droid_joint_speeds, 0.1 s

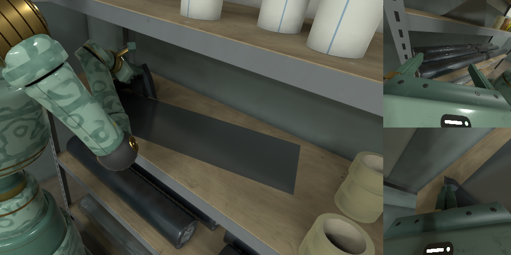R joints 27 21 -52 132 15 -100 -71, 465 -69 1066, 90 15 -42, -7 -88 -46, 2. L joints -23 63 -62 87 23 83 137, 157 311 825, 82 -56 -11, -57 -82 -4, 110. Torso joints 400. Camera -99 -738 1397, 68 50 -54, 64 -76 11

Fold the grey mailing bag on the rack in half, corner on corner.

[0.00, 0.02, 0.01, 0.00, 0.01, 0.01, 0.00, 1.00, 0.00, 0.00, 0.00, 0.00, 0.00, 0.00, 0.00, 0.00, 0.000]
